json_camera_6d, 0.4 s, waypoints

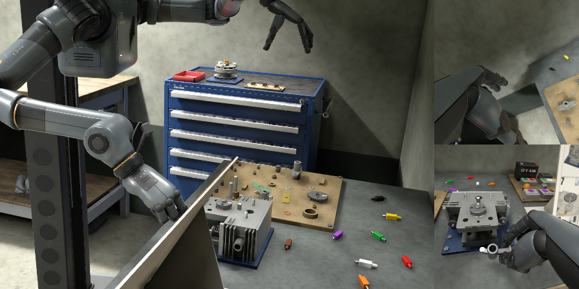R -90 153 1010, 27 73 62, 67 32 -67, 0, tips 15 39 123, 24 56 124, 6 45 64, -13 42 57. L 204 -283 1372, -4 95 32, -99 -7 7, 96, tips 17 13 122, 29 -106 123, 6 -107 125, -18 -107 121. Base. Camera 522, 4 -95 -32
{"right": {"position": [-0.090, 0.153, 1.010], "rotation": [0.688, -0.601, 0.406, 0.672, 0.316, -0.670], "gripper": 0.000, "thumb": [0.015, 0.039, 0.123], "index": [0.024, 0.056, 0.124], "middle": [0.006, 0.045, 0.064], "ring": [-0.013, 0.042, 0.057]}, "left": {"position": [0.204, -0.283, 1.372], "rotation": [-0.092, 0.314, -0.945, -0.995, -0.072, 0.073], "gripper": 0.096, "thumb": [0.017, 0.013, 0.122], "index": [0.029, -0.106, 0.123], "middle": [0.006, -0.107, 0.125], "ring": [-0.018, -0.107, 0.121]}, "base": [0.000, 0.000, 0.000]}

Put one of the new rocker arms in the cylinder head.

{"right": {"position": [-0.075, 0.155, 1.005], "rotation": [0.753, -0.611, 0.244, 0.521, 0.328, -0.788], "gripper": 0.000, "thumb": [0.018, 0.050, 0.119], "index": [0.023, 0.044, 0.119], "middle": [0.006, 0.044, 0.064], "ring": [-0.013, 0.041, 0.057]}, "left": {"position": [0.204, -0.283, 1.373], "rotation": [-0.092, 0.313, -0.945, -0.995, -0.071, 0.073], "gripper": 0.096, "thumb": [0.017, 0.013, 0.122], "index": [0.029, -0.106, 0.123], "middle": [0.006, -0.107, 0.125], "ring": [-0.018, -0.107, 0.121]}, "base": [0.000, 0.000, 0.000]}
